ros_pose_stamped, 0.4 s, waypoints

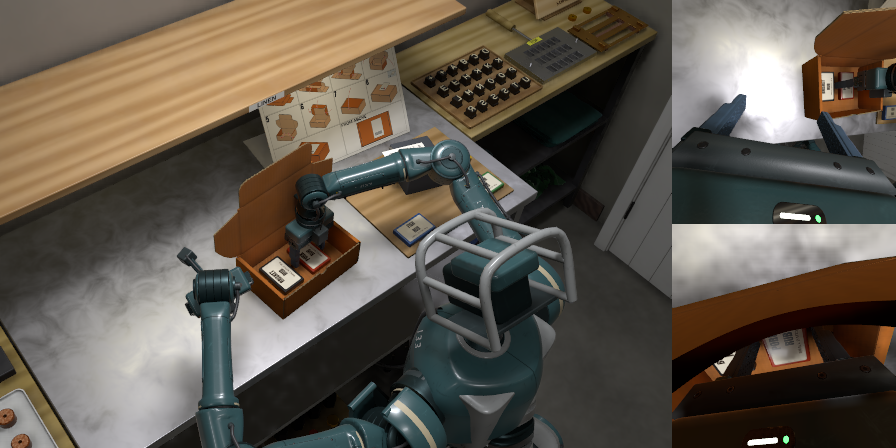R 501 -46 19, 0 0 -100, -6 -100 0, 72. L 469 245 171, 38 -37 -85, -33 -91 25, 100. Base. Camera -200 783 1377, 40 -52 -75, -75 -66 7
right_pose: {position: {x: 0.5010, y: -0.0463, z: 0.0190}, orientation: {x: 1.000, y: -0.029, z: 0.001, w: 0.001}}
right_gripper: {position: 0.0722}
left_pose: {position: {x: 0.4692, y: 0.2450, z: 0.1709}, orientation: {x: 0.952, y: -0.138, z: 0.220, w: 0.161}}
left_gripper: {position: 0.1000}
base: {forward: 0.0000, left: 0.0000, turn_left: 0.000}

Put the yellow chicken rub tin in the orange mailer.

right_pose: {position: {x: 0.5006, y: -0.0467, z: 0.0525}, orientation: {x: 1.000, y: -0.029, z: 0.001, w: 0.000}}
left_pose: {position: {x: 0.4692, y: 0.2449, z: 0.1710}, orientation: {x: 0.952, y: -0.138, z: 0.221, w: 0.161}}
base: {forward: 0.0000, left: 0.0001, turn_left: 0.000}
